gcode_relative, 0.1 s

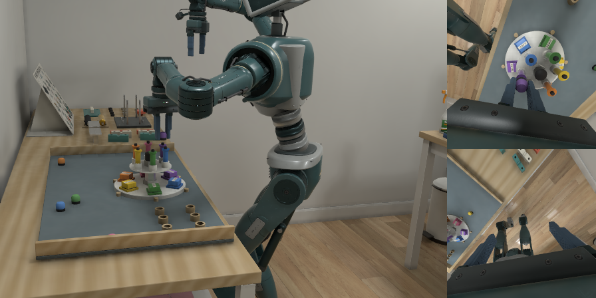R 378 -174 389, 0 0 -100, 0 -100 0, 110. L 301 305 172, -1 0 -100, 68 73 0, 23. Base. Camera -329 1688 557, 29 -92 -27, -95 -31 4

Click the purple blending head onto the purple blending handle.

T2 G91 G1 X0.0 Y0.0 Z0.0 A0.0 B0.0 C0.0 S13.5
